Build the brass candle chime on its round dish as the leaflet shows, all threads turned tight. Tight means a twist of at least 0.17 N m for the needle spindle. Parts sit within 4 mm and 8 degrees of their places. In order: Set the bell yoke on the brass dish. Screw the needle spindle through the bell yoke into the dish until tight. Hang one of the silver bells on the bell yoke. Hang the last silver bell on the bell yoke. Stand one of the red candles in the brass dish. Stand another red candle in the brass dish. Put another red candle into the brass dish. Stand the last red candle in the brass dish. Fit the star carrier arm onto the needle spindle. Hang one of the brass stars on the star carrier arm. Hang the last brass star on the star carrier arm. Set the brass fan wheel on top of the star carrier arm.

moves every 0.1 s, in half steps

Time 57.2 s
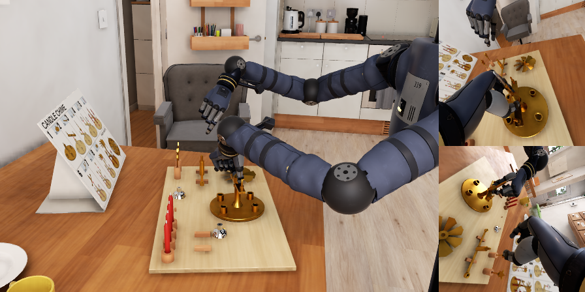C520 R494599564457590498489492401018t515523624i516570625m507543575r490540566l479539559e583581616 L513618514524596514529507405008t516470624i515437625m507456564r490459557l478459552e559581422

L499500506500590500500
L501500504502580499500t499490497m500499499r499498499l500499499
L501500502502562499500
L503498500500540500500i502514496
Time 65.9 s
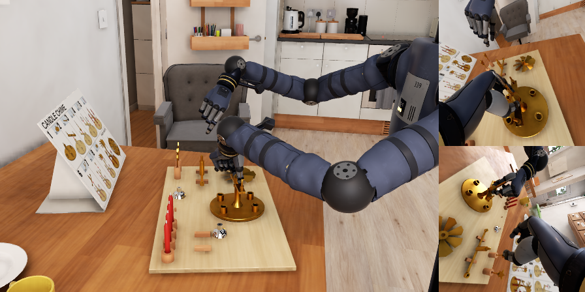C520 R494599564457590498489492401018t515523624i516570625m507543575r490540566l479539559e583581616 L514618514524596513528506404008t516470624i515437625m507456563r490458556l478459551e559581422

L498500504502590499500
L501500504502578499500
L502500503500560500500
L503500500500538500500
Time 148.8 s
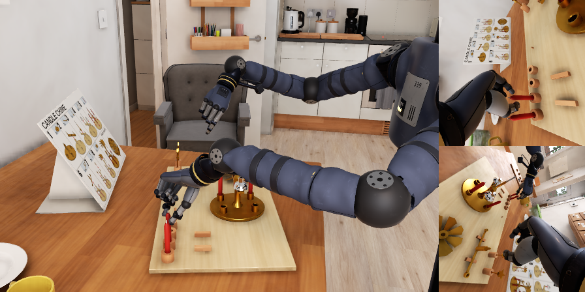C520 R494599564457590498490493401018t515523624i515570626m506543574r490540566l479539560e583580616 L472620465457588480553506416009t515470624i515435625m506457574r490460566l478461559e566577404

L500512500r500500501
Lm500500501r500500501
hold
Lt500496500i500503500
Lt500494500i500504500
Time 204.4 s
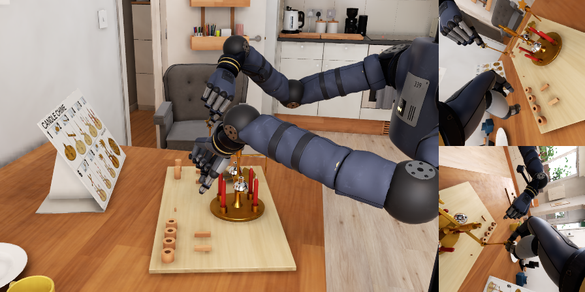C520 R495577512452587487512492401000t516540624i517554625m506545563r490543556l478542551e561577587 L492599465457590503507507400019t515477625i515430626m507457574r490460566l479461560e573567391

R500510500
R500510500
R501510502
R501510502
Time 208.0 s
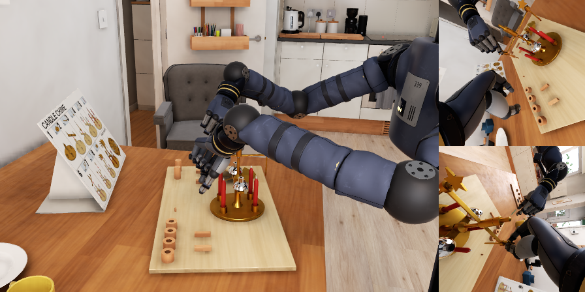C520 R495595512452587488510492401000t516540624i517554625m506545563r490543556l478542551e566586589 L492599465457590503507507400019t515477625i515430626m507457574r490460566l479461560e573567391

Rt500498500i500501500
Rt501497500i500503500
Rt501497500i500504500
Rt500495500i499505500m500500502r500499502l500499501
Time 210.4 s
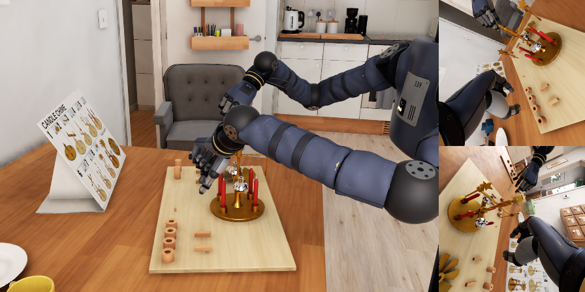C520 R508591544453588507471492405021t515522624i515572625m507543574r490540566l479539560e585585614 L492599465457590503507507400019t515477625i515430626m507457574r490460566l479461560e573567391

R532558576498532497500
R528564571499532496500
R527574562500532497500
R522582553500530497500
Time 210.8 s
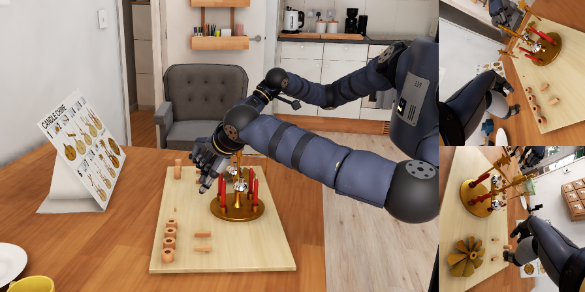C520 R515605560457589517449492414021t515522624i515572625m507543574r490540566l479539560e601588624 L492599465457590503507507400019t515477625i515430626m507457574r490460566l479461560e573567391

R517586542500528497500
R512586529502524499500
R506578515502518499500
R504562505500512500500
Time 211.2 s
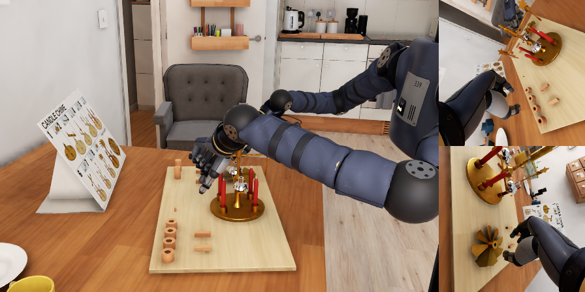C520 R518625567463589525434493425021t515522624i515572625m507543574r490540566l479539560e611593624 L492599465457590503507507400019t515477625i515430626m507457574r490460566l479461560e573567391

R500538500500506500500
R500516500
hold
hold
hold
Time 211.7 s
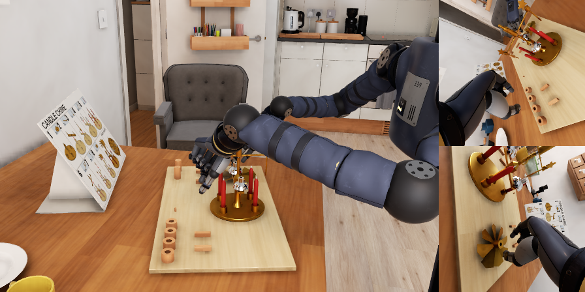C520 R518628567463589525432493427021t515522624i515572625m507543574r490540566l479539560e612595623 L492599465457590503507507400019t515477625i515430626m507457574r490460566l479461560e573567391

R500512500
R502524499
R502528499
R500526500t500501500
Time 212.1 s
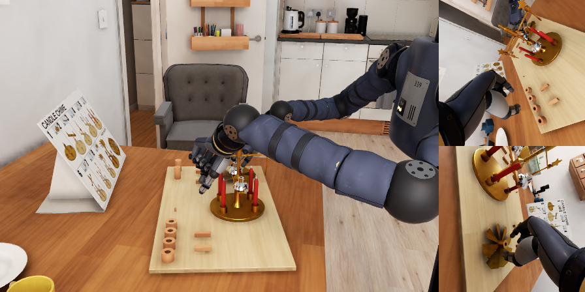C520 R518633567463589525433493427021t515522624i515572625m507543574r490540566l479539560e613596622 L492599465457590503507507400019t515477625i515430626m507457574r490460566l479461560e573567391

R500522500t501505499i501495499l500500499
R502516499t500502500i500498500l501500500
Rt500503500i500497500
Rt500507499i500494499m500500497r500500497l500501498
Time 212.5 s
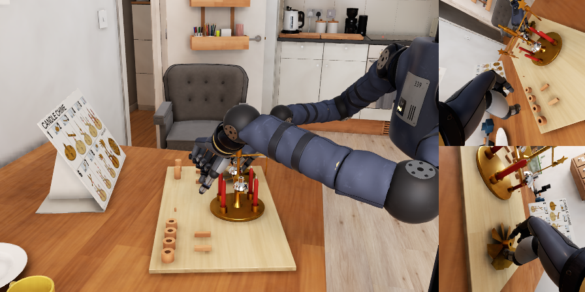C520 R518636567463590525433493426016t515525624i515569625m507543574r490540566l479539559e614597622 L492599465457590503507507400019t515477625i515430626m507457574r490460566l479461560e573567391

Rt500501500i500498500m500500501r501500500l500501500
Rt500504499i500495499m500500499r500500499l500500499
Rt500497501i500498501m500500502r500500502l500499501
hold
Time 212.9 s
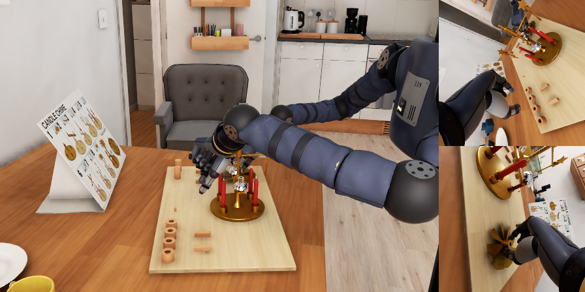C520 R518636567463589525433493427012t515527624i515564625m507543573r490540565l479539559e614597622 L492599465457590503507507400019t515477625i515430626m507457574r490460566l479461560e573567391

Ri500497501
Ri500495500
Ri501494500
Rt500505499i501496498
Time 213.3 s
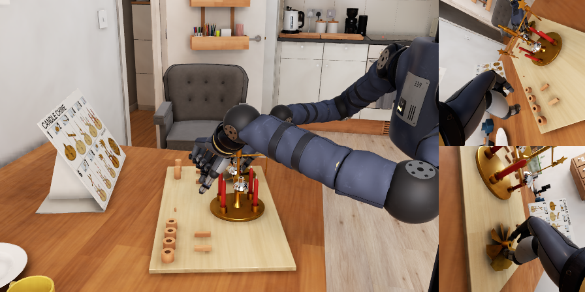C520 R518635567463589525433493427011t515525625i516561626m507543574r490540566l478539559e614597622 L492599465457590503507507400019t515477625i515430626m507457574r490460566l479461560e573567391

Rt500510498i501493497m500500498r500500497l501501498
Rt500509498i500495498m500500497
R500500500m500500497r500500497l501500497
Ri501494498m500500497r500500497l500500498
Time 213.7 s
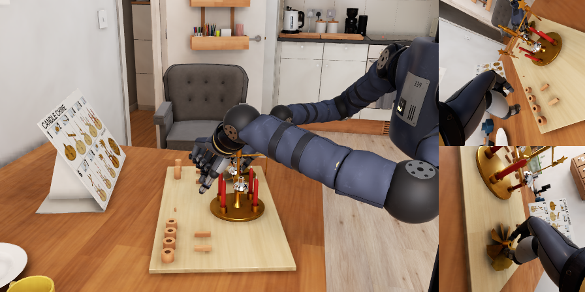C520 R518636567463589525433493427009t515528624i516560625m507543571r490540562l479539556e614597622 L492599465457590503507507400019t515477625i515430626m507457574r490460566l479461560e573567391

Ri501493498m500500497r500500497l500500498
Rm500500497r500500497l500500498
Ri501493498m500500497r500500497l500501498
R500496500m500500497l500501498
R500478500i501492498m500500497r500501498l500501498
R500456497t501508499m500500497l500501498
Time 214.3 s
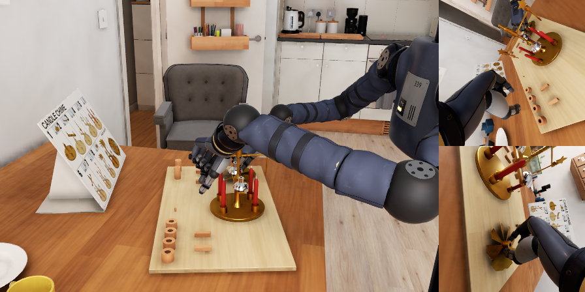C520 R518634567463589525432493427009t515528624i516560625m507544566r490540558l478541553e613597622 L492599465457590503507507400019t515477625i515430626m507457574r490460566l479461560e573567391

R500432490t501509498i501491497r500501498
R500416483500498500500t501510498m500501498l500501499
R500406473r499501499
R499404466500496500500
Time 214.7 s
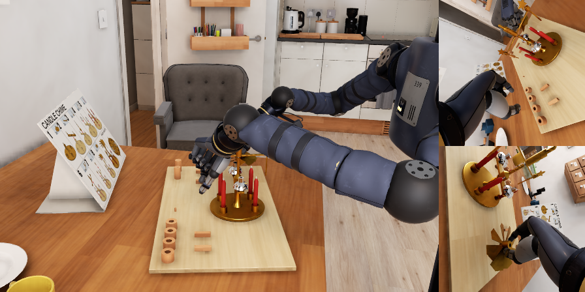C520 R518617563463589525433493426009t515528624i516559625m507544563r490541557l478542551e607593623 L492599465457590503507507400019t515477625i515430626m507457574r490460566l479461560e573567391

R498404457r500502499
R497408452500496500500
R496412445
R497414440502496499500
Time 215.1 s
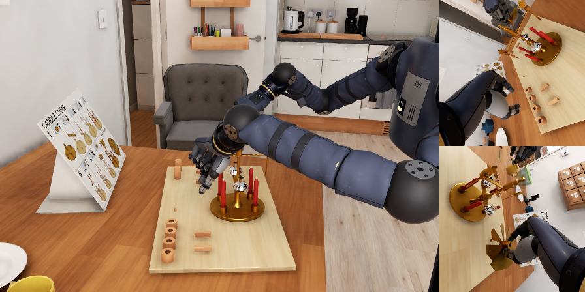C520 R517597553462589524435493424009t515528624i516560625m507545563r490543556l478542551e593590617 L492599465457590503507507400019t515477625i515430626m507457574r490460566l479461560e573567391

R498418434
R497424430500498500500
R495430424499496498500
R495434419
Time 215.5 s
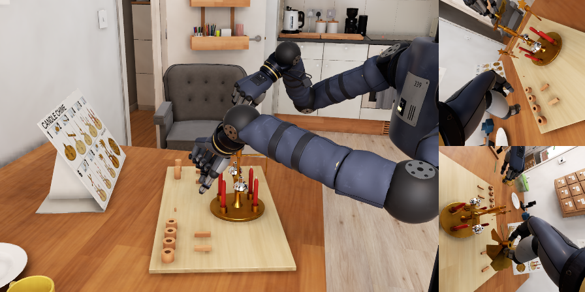C520 R516581538462590523437493423009t515528624i516560625m507545563r490543556l478542551e575585604 L492599465457590503507507400019t515477625i515430626m507457574r490460566l479461560e573567391

R495442414500496500500
R496454411
R497476415498498501500
R498500427498498501500
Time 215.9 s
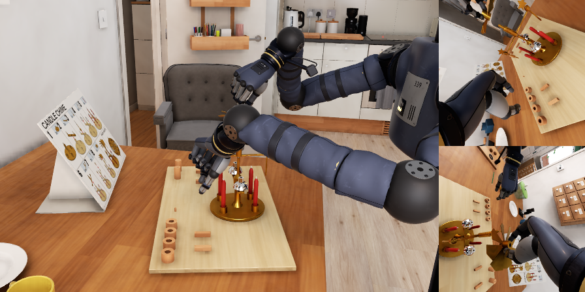C520 R515571519462590522439493421009t515528624i516560625m507545563r490543556l478542551e562579588 L492599465457590503507507400019t515477625i515430626m507457574r490460566l479461560e573567391

R499520458
R500526487
R500518500
R501506502
